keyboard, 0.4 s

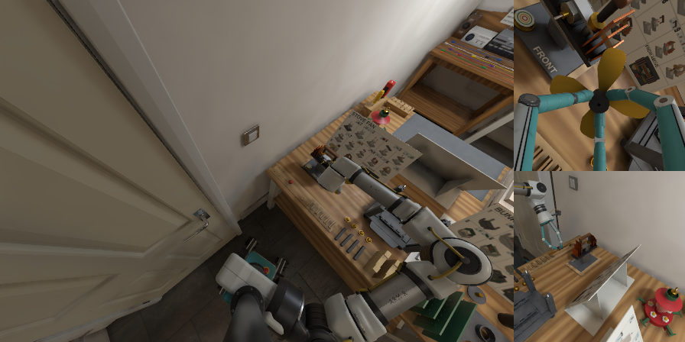R 422 824 380, 50 79 36, 83 -30 -47, 21, tips 0 -16 199, 14 9 199, -16 10 199. Base. Camera 996, 0 88 47, 100 1 0

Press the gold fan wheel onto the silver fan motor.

> a55 f12 w36 i13 l19 x15 thumb 0 1 -1 index -3 -2 -2 middle 2 -1 -1
